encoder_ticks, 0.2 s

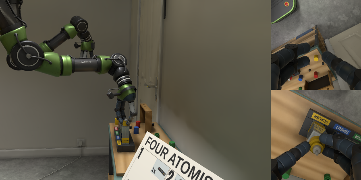R joints -21 19 71 -39 -84 -98, 589 -101 957, 0 1 -100, -51 86 0, 14, tips 0 -17 145, 12 14 145, -12 16 146. L joints 11 -3 132 -27 -96 -147, 424 341 1141, 0 0 -100, 58 82 0, 17, tips 0 18 145, 12 -17 147, -12 -16 146. Torso joints 815. Base. Camera 467 -1089 1251, 16 97 -16, 99 -15 3
1811,2268,2857,1601,1096,935,14,0,-17,145,12,14,145,-12,16,146,2178,2009,3551,1746,953,372,17,0,18,145,12,-17,147,-12,-16,146,815,0,0,2048

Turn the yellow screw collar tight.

1810,2269,2855,1599,1093,940,16,0,-18,144,12,15,145,-12,17,146,2178,2009,3551,1746,953,372,17,0,17,145,12,-17,147,-12,-16,146,815,0,0,2048
